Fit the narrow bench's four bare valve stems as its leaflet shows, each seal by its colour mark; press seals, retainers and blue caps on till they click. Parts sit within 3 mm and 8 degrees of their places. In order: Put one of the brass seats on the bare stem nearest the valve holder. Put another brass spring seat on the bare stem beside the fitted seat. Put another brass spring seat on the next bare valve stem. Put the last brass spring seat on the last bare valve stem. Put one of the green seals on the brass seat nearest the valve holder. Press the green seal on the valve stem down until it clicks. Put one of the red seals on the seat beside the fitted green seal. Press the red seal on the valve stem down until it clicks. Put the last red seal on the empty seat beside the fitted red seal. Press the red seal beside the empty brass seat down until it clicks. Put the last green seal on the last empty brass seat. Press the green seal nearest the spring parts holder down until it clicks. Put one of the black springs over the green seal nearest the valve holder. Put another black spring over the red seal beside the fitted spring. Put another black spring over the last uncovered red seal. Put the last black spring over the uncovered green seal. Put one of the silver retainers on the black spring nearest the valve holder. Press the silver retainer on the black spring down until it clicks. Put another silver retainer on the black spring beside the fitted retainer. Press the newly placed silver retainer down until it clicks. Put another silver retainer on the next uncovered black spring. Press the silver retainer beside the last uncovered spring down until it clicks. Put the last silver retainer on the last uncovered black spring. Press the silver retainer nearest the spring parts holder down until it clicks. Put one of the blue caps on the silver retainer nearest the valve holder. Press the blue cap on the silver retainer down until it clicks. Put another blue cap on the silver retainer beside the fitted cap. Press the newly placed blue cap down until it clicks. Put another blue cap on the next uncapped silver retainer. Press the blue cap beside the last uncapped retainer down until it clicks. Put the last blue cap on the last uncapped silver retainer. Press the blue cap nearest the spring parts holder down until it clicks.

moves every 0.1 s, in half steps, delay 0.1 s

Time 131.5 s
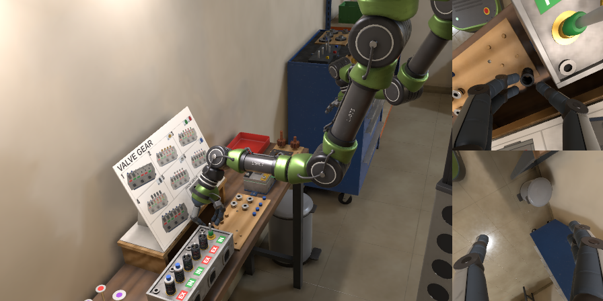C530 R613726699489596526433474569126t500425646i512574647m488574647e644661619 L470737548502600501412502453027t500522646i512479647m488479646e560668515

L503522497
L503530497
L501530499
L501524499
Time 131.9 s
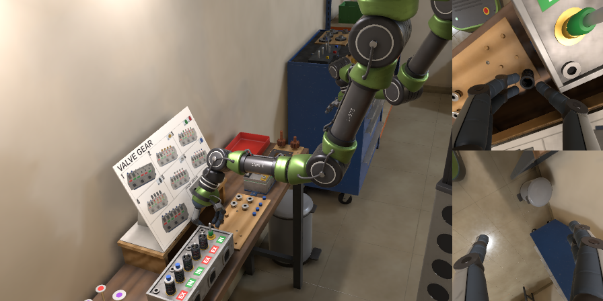C530 R613726699489596526433474569126t500425646i512574647m488574647e644661619 L470740548502600501412502453027t500522646i512479647m488479646e560668515

L501514499
hold
hold
hold
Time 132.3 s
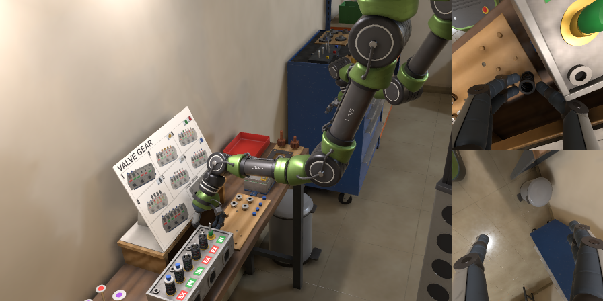C530 R613726699489596526433474569126t500425646i512574647m488574647e644661619 L470743548502600501412502453027t500522646i512479647m488479646e559667516

Lt500495500i500504500m500504500
Lt500494500i500505500m500505500
Lt500494500i500505500
Lt500499500i500505500m500499500
Lt500494498i500504499m500504499
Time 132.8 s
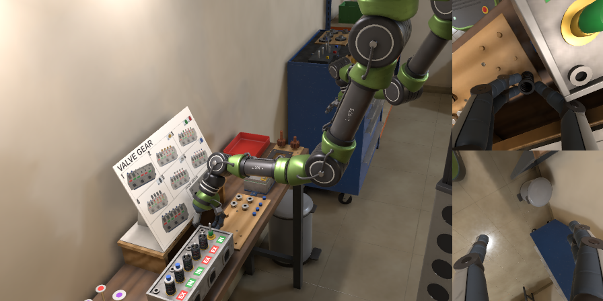C530 R613726699489596526433474569126t500425646i512574647m488574647e644661619 L470743548502600501412502453020t500519646i512482647m488481647e559667516

Lt500489495i500507497m500508497
L501498499
L501490499
L501478499t500492497
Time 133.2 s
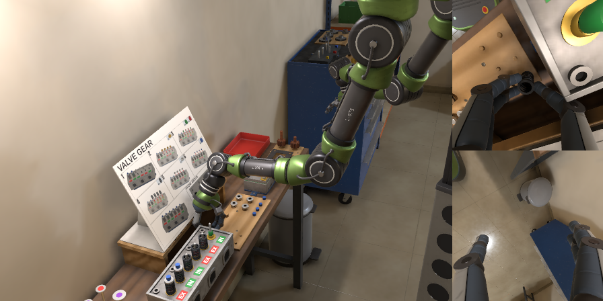C530 R613726699489596526433474569126t500425646i512574647m488574647e644661619 L470743548502600501412502453018t500517645i512482647m488482647e559667516

L501456499i500508497
L503432497
L501406490
L502386480500502500500
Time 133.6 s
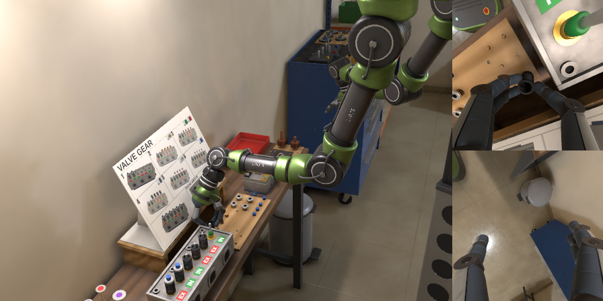C530 R613726699489596526433474569126t500425646i512574647m488574647e644661619 L470736548502600501412502453018t500517645i512483646m488482646e560668515

L504380460500504497500
L508382442501508496500t500491497m500508497
L508394423501510496500t500490497i500509497m500509497
L508408412501512496500t500489496i500510497m500510497
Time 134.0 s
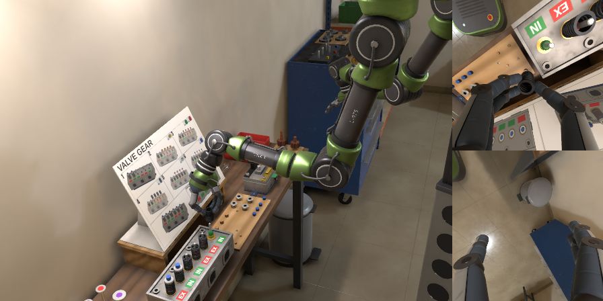C530 R613727699489596526433474569126t500425646i512574647m488574647e644661619 L471718542503600501411503455018t500517645i512483646m488482646e563669513

L508432412501512496500t500488496
L508456420501512496500
L505484442
L504504466
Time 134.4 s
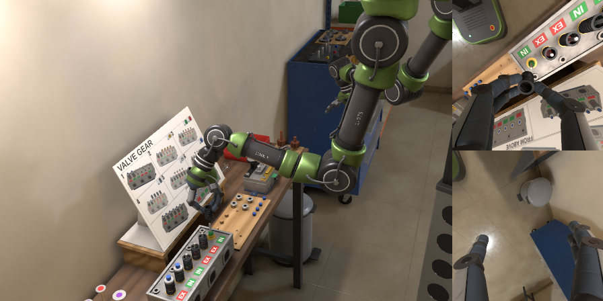C530 R613726699489596526433473569126t500425646i512574647m488574647e644661619 L472708530505600502408506461018t500517645i512483647m488482646e565670509

L502510483
hold
hold
hold
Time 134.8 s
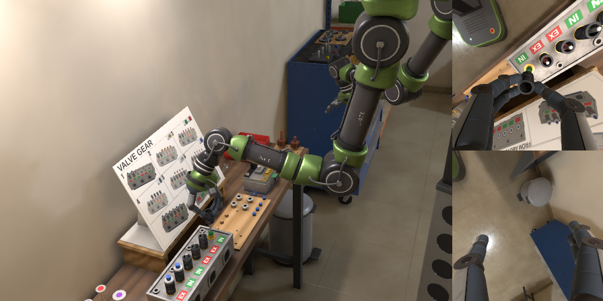C530 R613726699489596526433474569126t500425646i512574647m488574647e644661619 L472709527506600502408506462018t500517645i512483647m488482646e566670508

hold
L500506497
L500514497
L498530496
L500546497
L500560497
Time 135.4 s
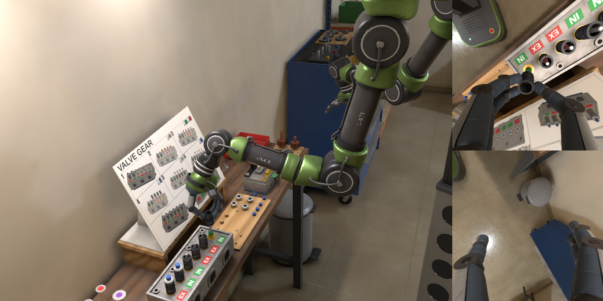C530 R613726699489596526433474569126t500425646i512574647m488574647e644661619 L472711526506600502408506462018t500517645i512483647m488482646e567670508

L503564497i500510496m500511496
L503556497
L501542499
L501526499
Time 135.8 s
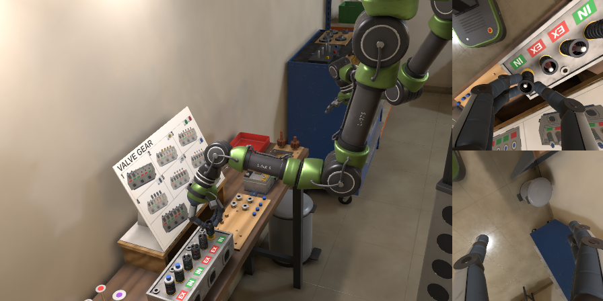C530 R613726699489596526433474569126t500425646i512574647m488574647e644661619 L472721526506600502408506462018t500517645i512483646m488482646e568670507

L503512500501500501500
hold
hold
hold
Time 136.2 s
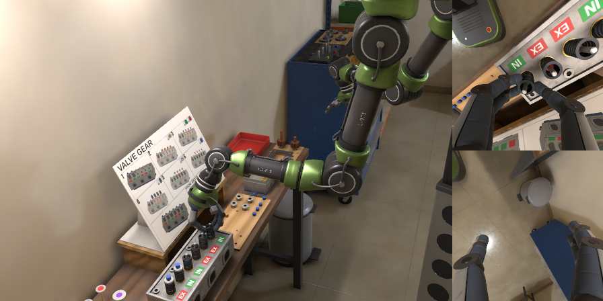C530 R613726699489596526433474569126t500425646i512574647m488574647e644661619 L472724526506600502408506462018t500517645i512483646m488482646e568670507

hold
L503498500
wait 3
Lt500491497i500507498m500508498
Lt500497499i500503499m500503499
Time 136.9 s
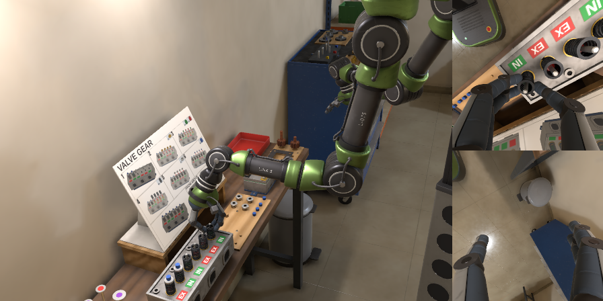C530 R613726699489596526433474569126t500425646i512574647m488574647e644661619 L472724526505600502408506462018t500517645i512483646m488482646e568670507

Lt500501500i500499500m500499500
Lt500502500i500498500m500498500
Lt500503500i500497500m500497500
hold
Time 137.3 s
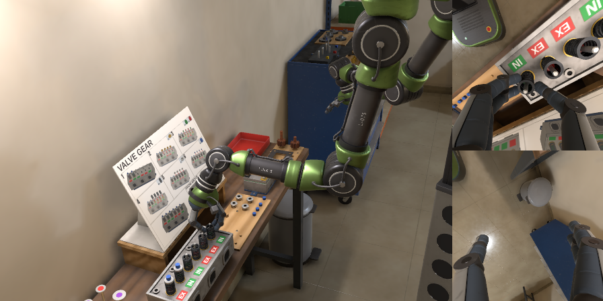C530 R613726699489596526433474569126t500425646i512574647m488574647e644661619 L472724526505600502408506462022t500520645i512481647m488480647e568670507

hold
Lt500501500
L501498499t500501500
L501490499i500499500
L504476501
L511458515499502501500
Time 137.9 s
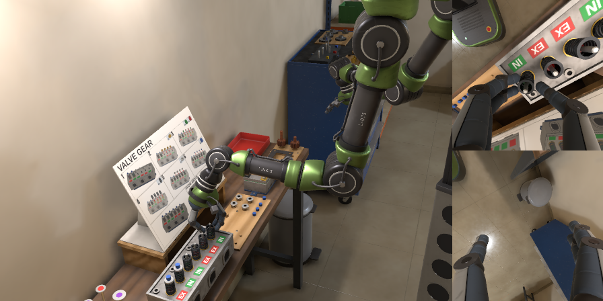C530 R613726699489596526433474569126t500425646i512574647m488574647e644661619 L472724526505600502408506462026t500522645i512479647m488479647e568670507

L520450535499504501500
L534468564499508501500
L545498587500510500500
L554528607500512500500
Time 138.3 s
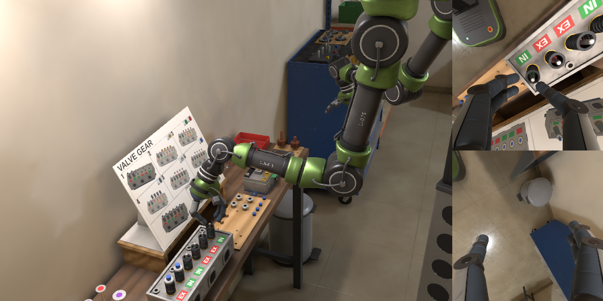C530 R613726699489596526433474569126t500425646i512574647m488574647e644661619 L474718531505600502407505464027t500522645i512479647m488479647e569670508

L558544617500512500500
L562552622500512503500
L562554622500512503500
L563554623500512503500
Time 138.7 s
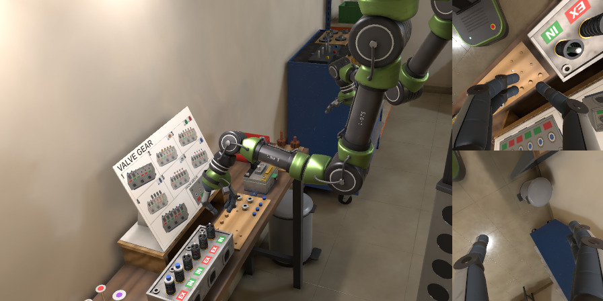C530 R613727699489596526433474569126t500425646i512574647m488574647e644661619 L482723548504600501405504470027t500522645i512479647m488479647e572671509

L562554622501514501500
L562554622501514501500
L560554618501512501500
L554552604501512501500
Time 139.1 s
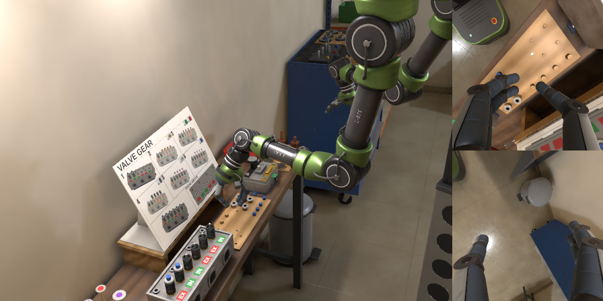C530 R613726699489596526433474569126t500425646i512574647m488574647e644661619 L492732567503600500403503477027t500522645i512479647m488479647e571670513

L546548586
L532542557500506500500
L517534532
L508524512
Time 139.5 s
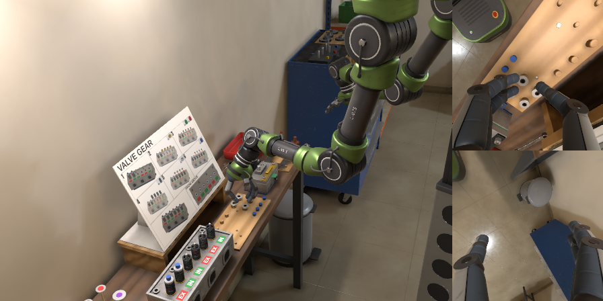C530 R613727699489596526433474569126t500425646i512574647m488574647e644661619 L499740582502600500402502482027t500522645i512478647m488479647e569669519

hold
hold
hold
hold
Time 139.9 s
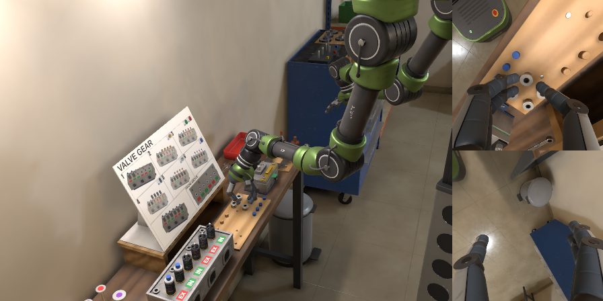C530 R613727699489596526433474569126t500425646i512574647m488574647e644661619 L500743584503600500402503482027t500522645i512478647m488479647e569669521

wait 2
L501504499
L503510500
L504522501
L504530501
L503532500
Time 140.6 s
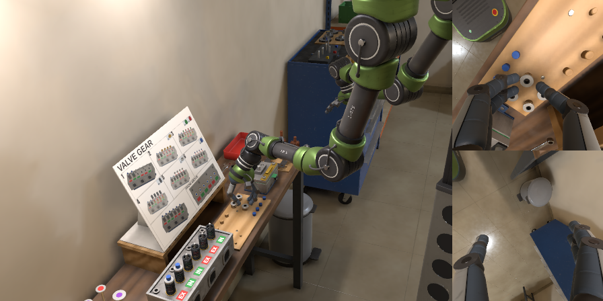C530 R613726699489596526433474569126t500425646i512574647m488574647e644661619 L500745584503600500402503482027t500522645i512478647m488479647e569669521

L501526499
hold
hold
hold
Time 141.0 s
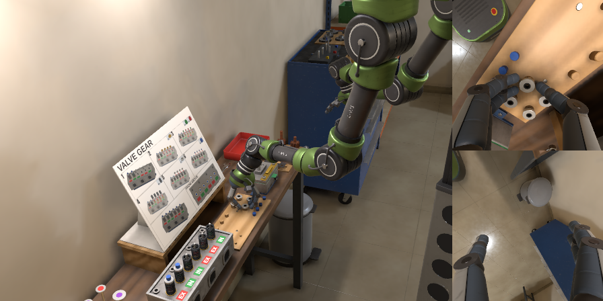C530 R613727699489596526433474569126t500425646i512574647m488574647e644661619 L500749585503600500402503482027t500522645i512478647m488479647e568668522

hold
Lt500496500i500504500m500504500
Lt500495500i500505500m500505500
Lt500495500i500505500
Lt500495500i500505500m500505500
Lt500500499i500501500m500505500
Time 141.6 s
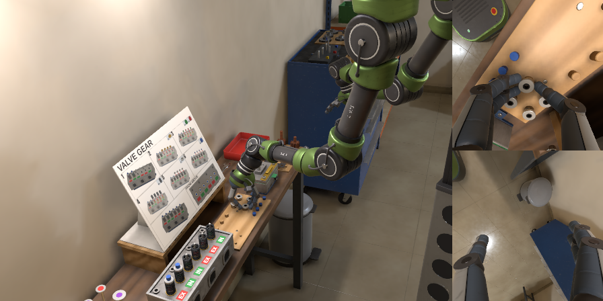C530 R613727699489596526433474569126t500425646i512574647m488574647e644661619 L500749585503600500402503482020t500519646i512482647m488482647e568668522

Lt500497499i500502499m500501499
Lt500492497i500506498m500504498
Lt500487496i500509497m500507497
Lt500490497i500507498m500506498
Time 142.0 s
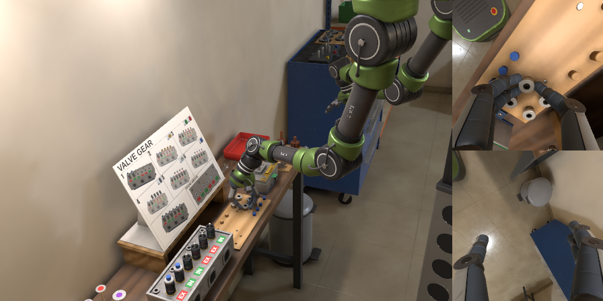C530 R613727699489596526433474569126t500425646i512574647m488574647e644661619 L500749585503600500402503482018t500518645i512483647m488484646e568668522

L500488497i500508497m500507498
L498478493
L490464475t500492497
L480454451500498500500i500508497m500508497
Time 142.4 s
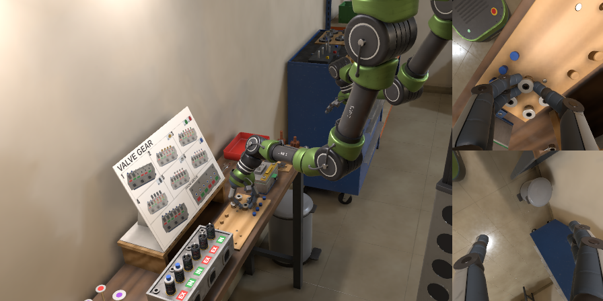C530 R613727699489596526433474569126t500425646i512574647m488574647e644661619 L500748585503600500402502482016t500516645i512483647m488484646e568668522

L464444424500496500500
L455436404500494500500t500491496
L449432387500492500500i500508497
L446428382500492500500t500490496i500509497
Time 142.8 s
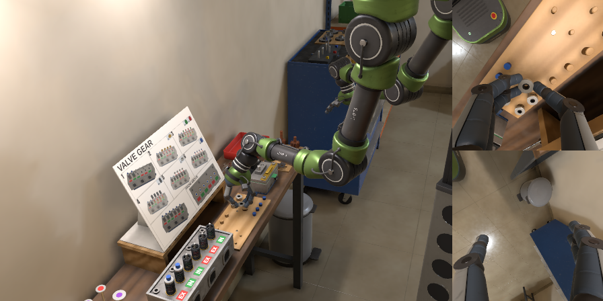C530 R613727699489596526433474569126t500425646i512574647m488574647e644661619 L496740575503600500402503481015t500516645i512483646m488484646e570670516

L443428379500492500500t500489496i500510497m500509497
L444428378499492501500
L443428379499492501500
L444428378499492501500
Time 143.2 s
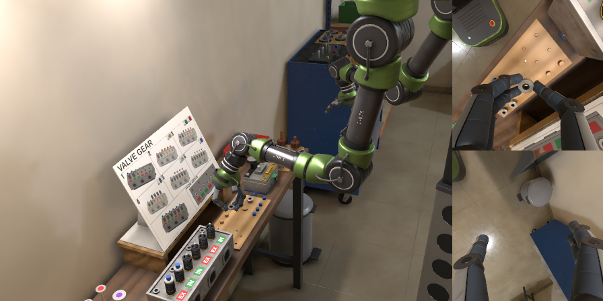C530 R613726699489596526433474569126t500425646i512574647m488574647e644661619 L487729557503600501403503476015t500516645i512484646m488484646e573671510

L443432376499492499500
L441436375499492499500
L440446371499492501500
L438458367499492501500
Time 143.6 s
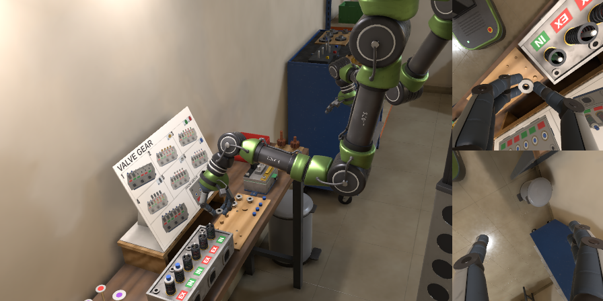C530 R613726699489596526433473569126t500425646i512574647m488574647e644661619 L478719538503600501404503472015t500516645i512484646m488484646e572671508

L437472365499490501500
L435484364499490501500
L437492365499490501500
L439496368500492500500
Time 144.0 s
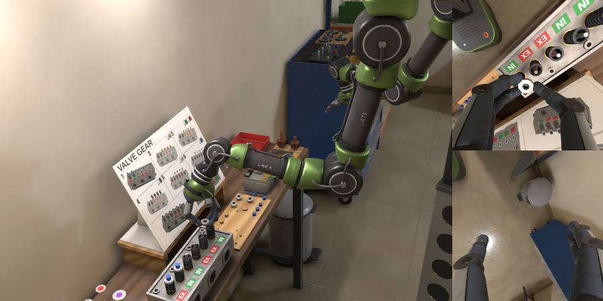C530 R613726699489596526433473569126t500425646i512574647m488574647e644661619 L468713518503600501405503467015t500516645i512484646m488484646e567670506

L446500382499492499500
L455506398
L469516430499496501500
L483520457
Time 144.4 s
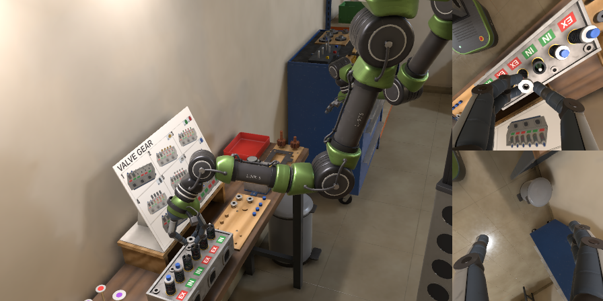C530 R613726699489596526433473569126t500425646i512574647m488574647e644661619 L459713499503600501407503463015t500516645i512484646m488484646e559668503

L494518480499498501500
hold
hold
hold
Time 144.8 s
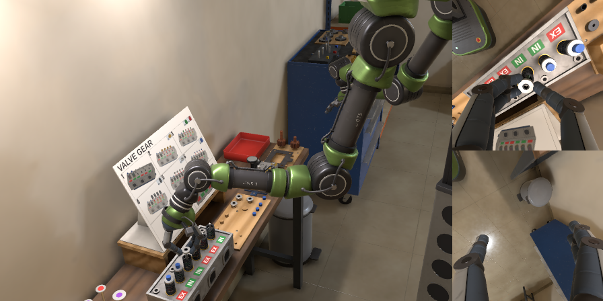C530 R613726699489596526433474569126t500425646i512574647m488574647e644661619 L456716494503600500407503462015t500516645i512484646m488484646e557668502

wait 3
L503498500
hold
hold
L501502501498500496500
L500506500500500492500
L500512500500500492500
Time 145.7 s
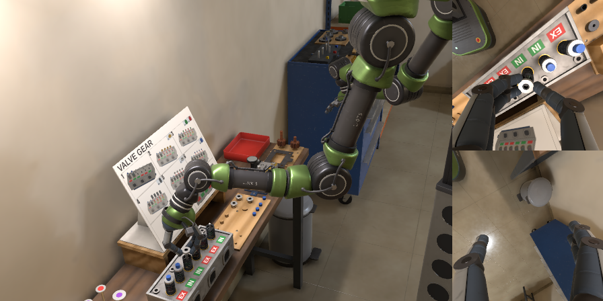C530 R613726699489596526433474569126t500425646i512574647m488574647e644661619 L456717494503600500407503462015t500516645i512484646m488484646e557668502

L500516497
L501518499
L501516499
L503512500
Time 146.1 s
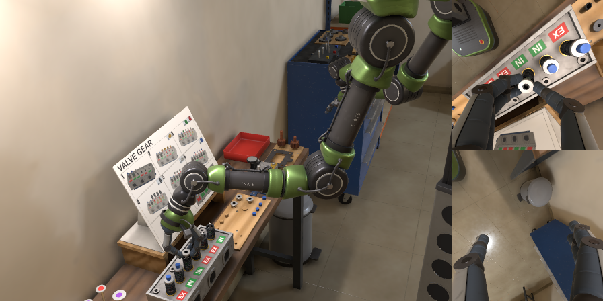C530 R613726699489596526433474569126t500425646i512574647m488574647e644661619 L456719494507600500408506462015t500516645i512484646m488484646e555667502

hold
hold
hold
hold
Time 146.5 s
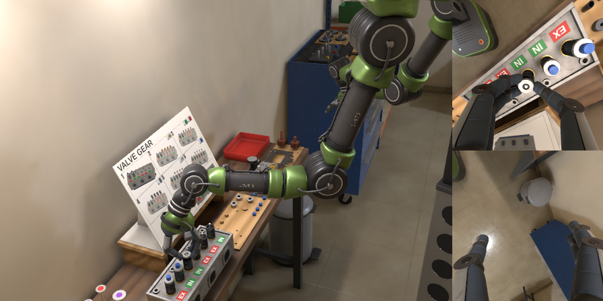C530 R613726699489596526433474569126t500425646i512574647m488574647e644661619 L456721494507600500408506462015t500516645i512484646m488484646e555667502

Lt500492497i500508497m500507497
Lt500497499i500503499m500503499
Lt500501500i500499500m500499500
L501498499t500502500i500498500m500498500
Lt500503500i500497500m500496500
